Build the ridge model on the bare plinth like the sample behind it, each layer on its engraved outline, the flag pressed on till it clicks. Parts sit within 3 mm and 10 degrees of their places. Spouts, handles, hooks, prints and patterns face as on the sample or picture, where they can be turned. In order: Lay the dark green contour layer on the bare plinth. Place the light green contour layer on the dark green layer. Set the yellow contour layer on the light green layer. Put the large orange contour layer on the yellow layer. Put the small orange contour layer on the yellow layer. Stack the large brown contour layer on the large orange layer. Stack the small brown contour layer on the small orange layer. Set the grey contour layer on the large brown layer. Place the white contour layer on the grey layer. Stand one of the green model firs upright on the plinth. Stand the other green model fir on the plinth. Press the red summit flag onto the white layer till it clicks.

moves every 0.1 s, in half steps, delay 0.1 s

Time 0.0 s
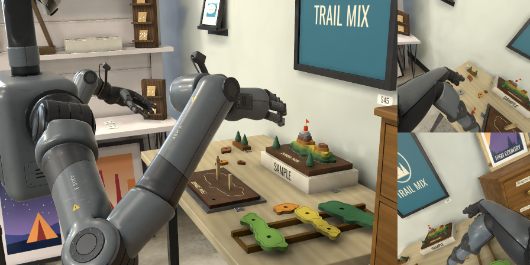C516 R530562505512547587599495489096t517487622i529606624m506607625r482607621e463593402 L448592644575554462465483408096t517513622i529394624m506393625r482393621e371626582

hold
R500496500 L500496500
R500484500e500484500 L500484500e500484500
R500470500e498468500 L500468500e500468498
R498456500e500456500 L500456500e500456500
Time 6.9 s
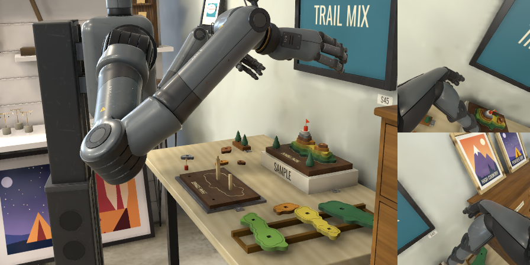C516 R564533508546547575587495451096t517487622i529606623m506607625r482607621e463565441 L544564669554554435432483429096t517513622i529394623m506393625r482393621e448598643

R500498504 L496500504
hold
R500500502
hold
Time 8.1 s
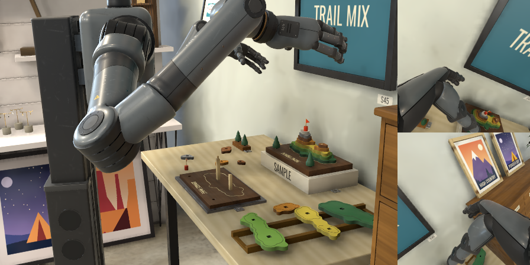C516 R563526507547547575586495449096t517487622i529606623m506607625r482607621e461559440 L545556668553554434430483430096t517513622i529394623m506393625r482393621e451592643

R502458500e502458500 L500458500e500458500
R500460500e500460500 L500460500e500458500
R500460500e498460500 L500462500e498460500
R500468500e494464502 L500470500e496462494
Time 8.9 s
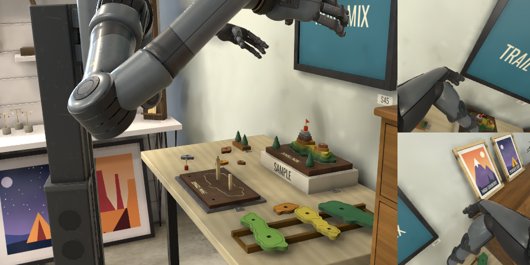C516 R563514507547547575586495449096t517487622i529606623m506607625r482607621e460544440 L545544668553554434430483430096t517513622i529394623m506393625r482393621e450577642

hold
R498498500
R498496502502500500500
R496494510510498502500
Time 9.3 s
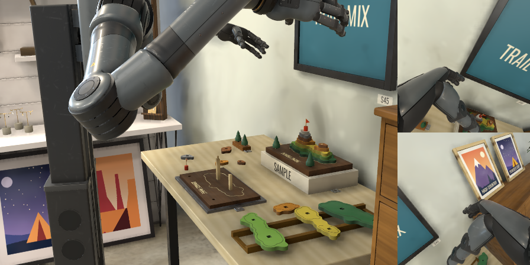C516 R563513507547547575586495449096t517487622i529606623m506607625r482607621e460544440 L545544668553554434430483430096t517513622i529394623m506393625r482393621e450578643

R495490520520496503500e502504502
R493484528532492505500e502506504
R491476536544490508500e506510506
R487466540556488512500e508514508
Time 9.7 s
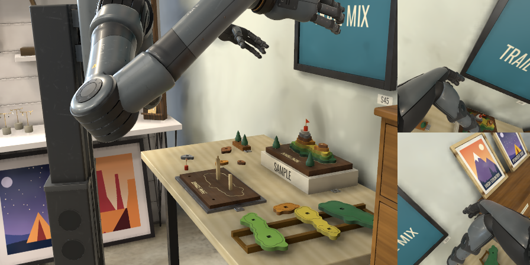C516 R562510512542534584588506453096t517487622i529606623m506607625r482607621e461545441 L545544668553554434430483430096t517513622i529394623m506393625r482393621e450577643

R483456543567486518500e510516510
R483448541579484523500e510518512
R483440535589480529500e512520514
R485432527597478537500e515524516
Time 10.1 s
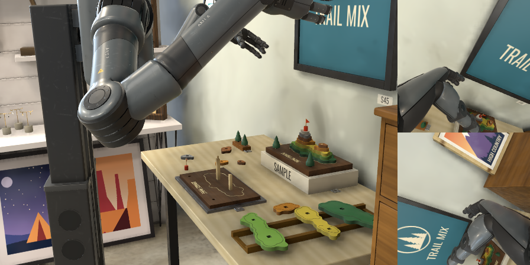C516 R558499522531490595589539475096t517487622i529606623m506607625r482607621e463548443 L545544668553554435430483430096t517513622i529394623m506393625r482393621e450577643

R490428512606476544500e517526519
R498428498612472552500e517526521
R509434482618466562500e519528523
R525446469622462570500e521528525
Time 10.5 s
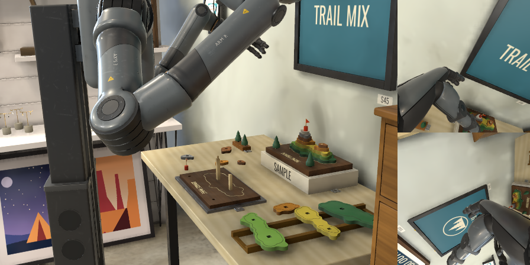C516 R556481522529431567568564536096t517487622i529606623m506607625r482607621e466553446 L545544668553554435430483430096t517513622i529394623m506393625r482393621e450578643

R541464459627458578500e523530527
R557486456629454584500e525530529
R571512462629448590500
R581540473631444596500
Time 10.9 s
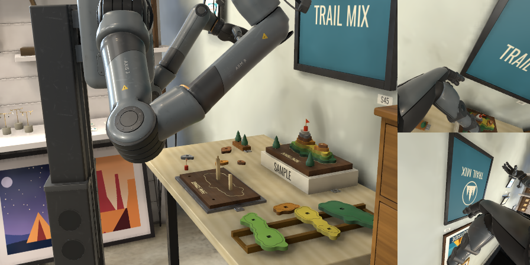C516 R568475511564424506515520597096t517487622i529606623m506607625r482607621e472559452 L545544668553554435430483430096t517513622i529394623m506393625r482393621e450578643

R586566493629442600500
R583590517628442604500
R576610543626442608500
R562622572622444610500
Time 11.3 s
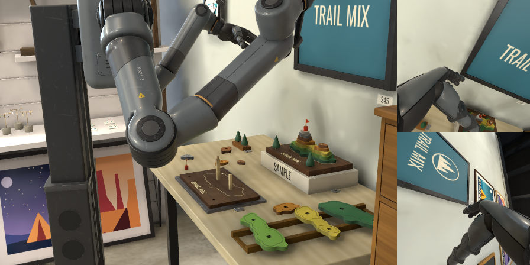C516 R587493511600493499495429571096t517487622i529606623m506607625r482607621e478564459 L545544668553554435430483430096t517513622i529394623m506393625r482393621e450578643

R545628599614446612500e525516535
R526638617604452617500e525510531
R520664607572470614500e523514535
R522688561509492590500e515518538
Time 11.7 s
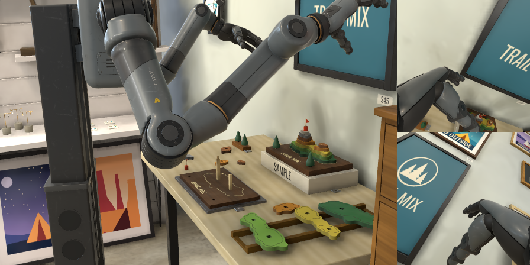C516 R595525535569548553554416507096t517487622i529606623m506607625r482607621e483568467 L545544668553554435430483430096t517513622i529394623m506393625r482393621e450577643

R520686509456500556500e505514532
R511668480439494534500e499512524
R497650474441486526500e497512520
R485634476447480524500e499510520
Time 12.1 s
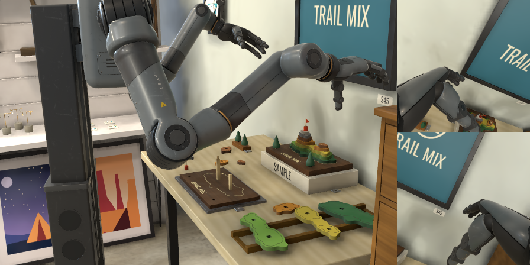C516 R598564537541584537581448527096t517487622i529606623m506607625r482607621e485572475 L545544668553554435430483430096t517513622i529394623m506393625r482393621e450577643

R477618483453476524500e499510520
R471604485459474521500e499508518
R470590489465474519500e499508516
R468578491473474519500e498506514
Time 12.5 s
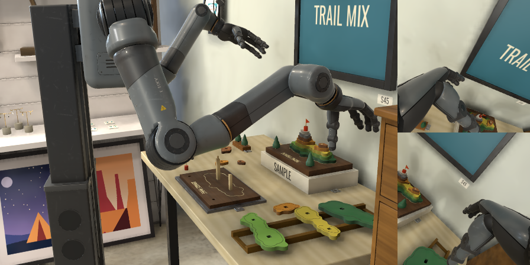C516 R592590532521597512580476555096t517487622i529606623m506607625r482607621e484574479 L545544668553554434430483430096t517513622i529394623m506393625r482393621e450578643

R470564493479476517500e498504514
R474550493482478513500e498504510
R478540497486482510500e500504508
R482528499490486508500e500502506
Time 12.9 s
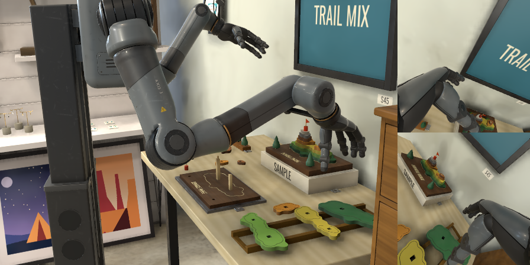C516 R585603531509600499571494570096t517487622i529606623m506607625r482607621e484575481 L545544668553554434430483430096t517513622i529394623m506393625r482393621e450577643

R490516498494492504500e500500504
R496508498498496502500
hold
hold
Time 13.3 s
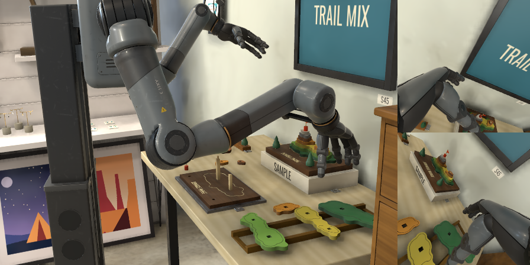C516 R583607531506600496567498574096t517487622i529606623m506607625r482607621e484576482 L545544668553554434430483430096t517513622i529394623m506393625r482393621e450577643

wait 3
Rr501492501
Rr503463497
Rr505437472
Rr504445451
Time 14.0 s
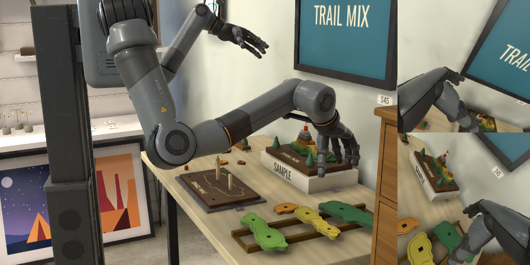C516 R583607530506600496567498574096t517487622i529606623m506607625r483595622e484576482 L545544668553554434430483430096t517513622i529394623m506393625r482393621e450577643

Rr502470454
Rr500493473
hold
Rr500500494
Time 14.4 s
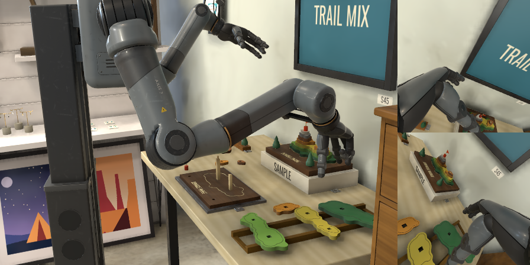C516 R583607530506600496567498574096t517487622i529606623m506607625r487540573e484576482 L545544668553554434430483430096t517513622i529394623m506393625r482393621e450577643

R500494500t500505501i500496501m500495500
R500484500
R506486502t500506502i500496501m500495500
R514496506i500497500m500499500
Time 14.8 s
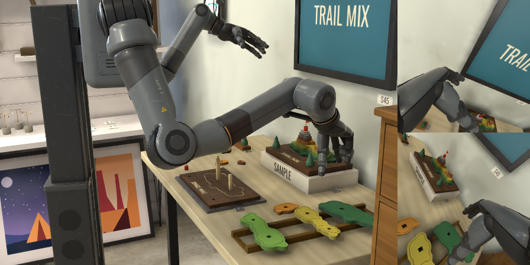C516 R583605530506600496567498574096t517490622i529603624m506603625r487540567e484575482 L545544668553554434430483430096t517513622i529394623m506393625r482393621e450577643

R522520509t500512503i500493502m500495501r500500498
R526548511t499500500i500499500m500499500r500500499
R528570511t500509502i500495501m500493500r500500498
R524582509t500496498i500502499m500500499r500500501
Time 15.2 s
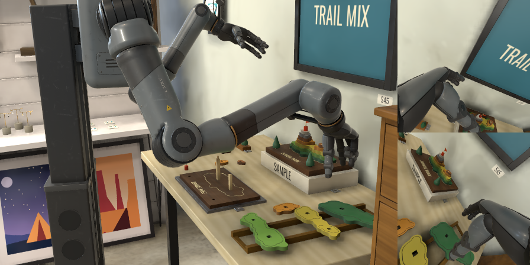C516 R587609532506600496567499574083t517498625i528598626m506600625r487540566e488575484 L545544668553554434430483430096t517513622i529394623m506393625r482393621e450577643

R516584507500502498500t500504501i500499500m500497500r500501500
R508580504t500494498i500503499m500503500r500500501
R502564502m500502500r500500501
R500538500
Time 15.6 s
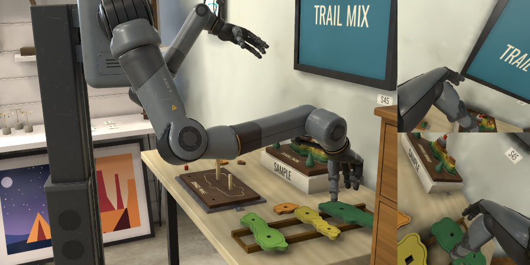C516 R591627534506600496567499574083t517498625i528598625m506598625r487541566e490575488 L545544668553554435430483430096t517513622i529394624m506393625r482393621e450577643

R500516500
R498506500
hold
hold
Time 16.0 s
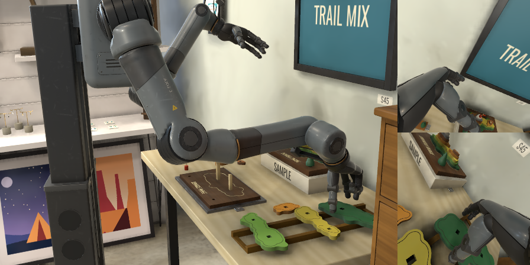C516 R591632534507600496568498574089t517494623i528599625m506600624r487540567e490575489 L545544668553554434430483430096t517513622i529394623m506393625r482393621e450577643

hold
hold
R500508500
R498514500500498502500
R498520500
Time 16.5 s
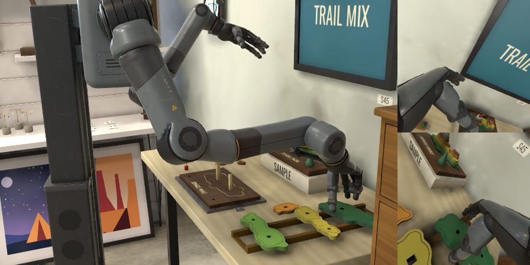C516 R591633534507600496568498574089t517494623i528599625m506600624r487540567e489575489 L545544668553554434430483430096t517513622i529394623m506393625r482393621e450577643

R498522498t500504500i500497500m500497500
R500518500t500506500i499494500m500495500
R500510500t500506500m500495500
R500504500t500506500i500495500m500495500
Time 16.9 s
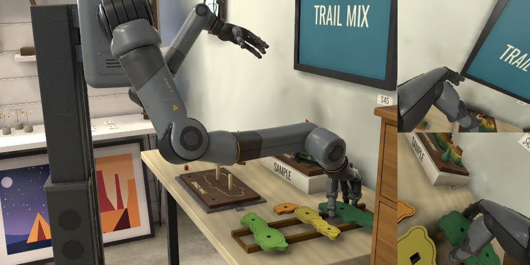C516 R591637534506600496567499574083t517497623i528596625m506597624r487540567e490575490 L545544668553554434430483430096t517513622i529394623m506393625r482393621e450577643

Rt500506500i499495500m500494500
Rt500506500i499495500
Rt500501500i500499500m500494500
R498502498m500494500
R498500498
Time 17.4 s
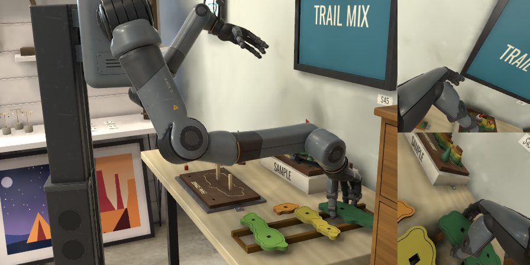C516 R591637534507600497567498574074t517502623i528592624m506593624r487540567e490575490 L545544668553554434430483430096t517513622i529394623m506393625r482393621e450577643

Rt500503501m500499501
Rt500513501i499493501m500495501r500500499
Rt501525500i499488501m500490500r500500497
Rt502532497i499484500m500486498
Rm500486498r500500497
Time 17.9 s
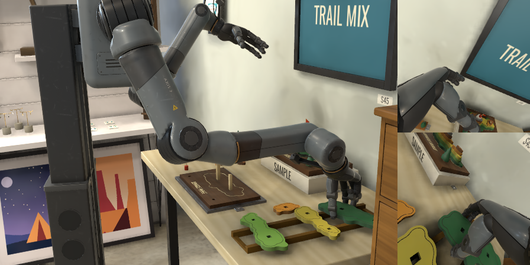C516 R591637534506600497567498574072t516503624i528592625m506591625r487540566e490575490 L545544668553554434430483430096t517513622i529394623m506393625r482393621e450577643

Rt502530497r500500497
R500498502r500500497
R498490502r500500497
R496474504
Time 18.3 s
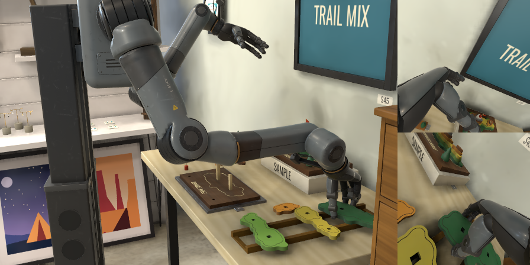C516 R591637534506600496567499574070t516504624i528591625m506591624r487540562e490575490 L545544668553554434430483430096t517513622i529394623m506393625r482393621e450577643

R480446515500502500500t503529497r500500497
R461420531500506500500
R434408552500508500500e446522512
R412412569500510500500r500501498
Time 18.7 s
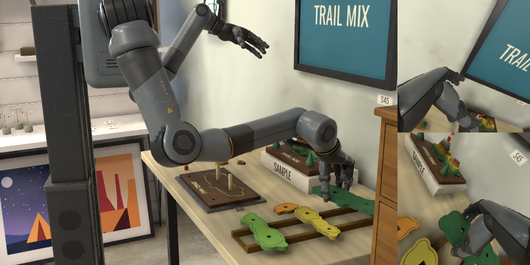C516 R585624538506600496569499572070t516504624i528591625m506591624r487540558e486577489 L545544668553554434430483430096t517513622i529394623m506393625r482393621e450577643

R401434577500512500500
R399460581500514500500e440514514
R397482584500514500500r500502499e448508502
R397496582500512500500e456504500
